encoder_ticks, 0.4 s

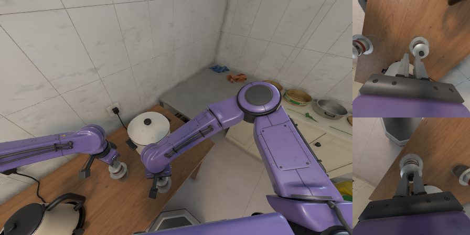R joints 109 6 63 117 -63 -70 123, 309 37 929, 0 0 -100, 0 100 0, 16. L joints 135 60 34 132 -62 -77 52, 379 240 973, 0 0 -100, 50 87 0, 16. Torso joints 807. Base. Camera 128 -10 1521, 67 -8 -74, -12 -99 0
3286,2120,2761,3375,1326,1247,3448,16,3586,2732,2435,3549,1344,1168,2639,16,807,0,0,2048

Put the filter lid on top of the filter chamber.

3273,2110,2748,3366,1307,1261,3449,9,3586,2732,2435,3549,1344,1168,2638,16,807,0,0,2048
